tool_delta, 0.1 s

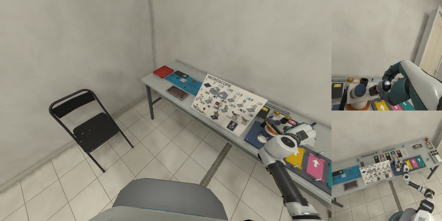R 622 510 316, 53 69 50, 77 -63 6, 25, tips 15 26 125, 24 65 125, 6 66 125, -10 43 56, -22 41 51. Base. Camera 783, 0 76 65, 100 0 0

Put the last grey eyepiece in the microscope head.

R500499510500501499485t502517496i499492498m500493498r499500500l501500501 B500500500
